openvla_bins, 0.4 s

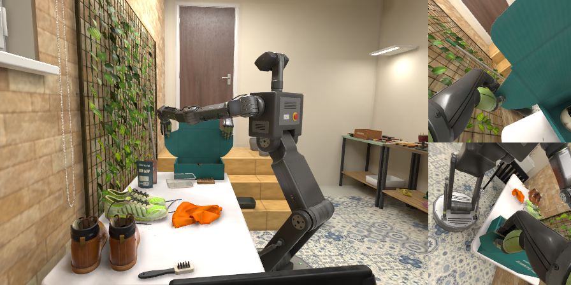R 108 -38 1869, -8 99 14, 6 14 -99, 0, tips 15 38 124, 21 51 125, 4 51 125, -13 51 122, -28 50 109. L -314 -48 1838, -2 94 35, 5 35 -94, 0, tips 15 -40 124, 21 -53 125, 4 -52 125, -12 -52 121, -28 -49 109. Base. Camera 467, 2 -99 -13

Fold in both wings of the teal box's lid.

127 130 120 133 158 132 1 128 128 128 128 128 128 128 128 128 128 128 128 128 128 128 129 128 121 120 99 123 0 128 128 128 128 128 128 128 128 128 128 128 128 128 128 128 128 128 128
